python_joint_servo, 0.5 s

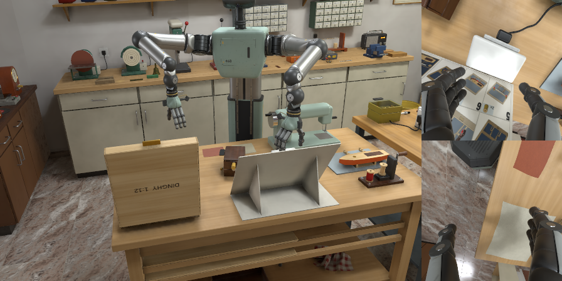R joints 114 59 -128 124 -68 0 106, 423 -302 951, 1 1 -100, 70 71 1, 126, tips 0 -75 145, 23 74 147, 0 74 147, -23 74 147. L joints 99 36 -117 67 -71 16 75, 643 332 956, 2 -4 -100, -69 72 -4, 97, tips 0 60 146, 23 -55 147, 0 -55 147, -23 -55 147. Torso joints 785. Base. Camera 2167 385 1675, -88 -25 -41, -25 97 -4
right.servo_j([1.987, 1.026, -2.237, 2.166, -1.186, 0.006, 1.853])
right.gripper.move(0.126)
right.move_thumb(0.000, -0.075, 0.145)
right.move_index(0.023, 0.074, 0.147)
right.move_middle(0.000, 0.074, 0.147)
right.move_ring(-0.023, 0.074, 0.147)
left.servo_j([1.736, 0.636, -2.034, 1.170, -1.242, 0.281, 1.316])
left.gripper.move(0.097)
left.move_thumb(0.000, 0.060, 0.146)
left.move_index(0.023, -0.055, 0.147)
left.move_middle(0.000, -0.055, 0.147)
left.move_ring(-0.023, -0.055, 0.147)
torso.move(0.785)
base.move(0.000, 0.000, 0.000)

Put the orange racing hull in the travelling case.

right.servo_j([1.986, 1.025, -2.237, 2.165, -1.185, 0.006, 1.853])
left.servo_j([1.851, 0.877, -2.199, 1.301, -1.215, 0.325, 0.614])
left.gripper.move(0.092)
left.move_thumb(0.000, 0.057, 0.145)
left.move_index(0.023, -0.050, 0.147)
left.move_middle(0.000, -0.052, 0.147)
left.move_ring(-0.023, -0.051, 0.147)
